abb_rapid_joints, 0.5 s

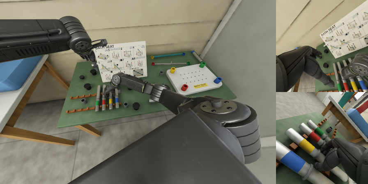R joints 43 16 -51 63 67 -58 -47, 566 -38 26, 0 0 -100, 33 94 0, 35, tips 12 16 104, 18 63 105, 3 63 105, -10 64 102, -23 66 92. L joints 115 12 -109 90 77 -69 83, 568 -30 344, 0 0 -100, -100 0 0, 81, tips 13 10 103, 18 -89 104, 3 -90 105, -11 -90 102, -24 -88 86. Torso joints 653. Base. Camera 117 -36 652, 49 -28 -82, -49 -87 0
T_ROB_R: MoveAbsJ [43.2,16.0,-50.8,62.9,67.3,-57.6,-46.6], vmax, fine, tool0;
T_ROB_R: g_MoveTo 34.9;
T_ROB_R: Set_thumb [12.1,15.6,104.2];
T_ROB_R: Set_index [17.7,63.1,105.0];
T_ROB_R: Set_middle [3.4,63.2,104.8];
T_ROB_R: Set_ring [-10.4,63.8,102.3];
T_ROB_R: Set_little [-23.0,66.0,91.6];
T_ROB_L: MoveAbsJ [114.8,11.9,-109.0,90.3,77.0,-69.1,82.9], vmax, fine, tool0;
T_ROB_L: g_MoveTo 80.6;
T_ROB_L: Set_thumb [12.7,10.3,103.3];
T_ROB_L: Set_index [17.7,-89.1,104.2];
T_ROB_L: Set_middle [3.3,-89.6,105.2];
T_ROB_L: Set_ring [-10.5,-90.1,102.1];
T_ROB_L: Set_little [-23.7,-87.9,85.7];
Set_torso [653.5];
Set_base [0.0,0.0,0.0];

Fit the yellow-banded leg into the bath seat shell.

T_ROB_R: MoveAbsJ [43.2,15.9,-50.8,62.9,67.2,-57.5,-46.6], vmax, fine, tool0;
T_ROB_R: g_MoveTo 26.2;
T_ROB_R: Set_thumb [13.1,20.6,104.2];
T_ROB_R: Set_index [17.7,59.1,105.0];
T_ROB_R: Set_middle [3.4,59.3,104.9];
T_ROB_R: Set_ring [-10.4,58.8,102.3];
T_ROB_R: Set_little [-23.0,61.0,91.6];
